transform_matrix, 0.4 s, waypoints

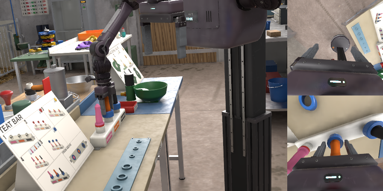R 199 -542 108, 0 0 -100, -89 -45 0, 63. L 467 181 482, 0 0 -100, 0 -100 0, 110. Base. Camera 1076 862 639, -59 -76 -28, -77 63 -9
right matrix: 0.451 -0.892 -0.003 0.199 -0.892 -0.451 0.000 -0.542 -0.001 0.003 -1.000 0.108; gripper: 0.063
left matrix: 1.000 0.000 -0.003 0.467 0.000 -1.000 0.002 0.181 -0.003 -0.002 -1.000 0.482; gripper: 0.110
base: 0.000 0.000 0.000

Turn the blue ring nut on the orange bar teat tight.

right matrix: 0.765 -0.644 0.004 0.201 -0.644 -0.765 0.001 -0.542 0.002 -0.003 -1.000 0.107
left matrix: 1.000 0.000 -0.003 0.467 0.000 -1.000 0.001 0.181 -0.003 -0.001 -1.000 0.482
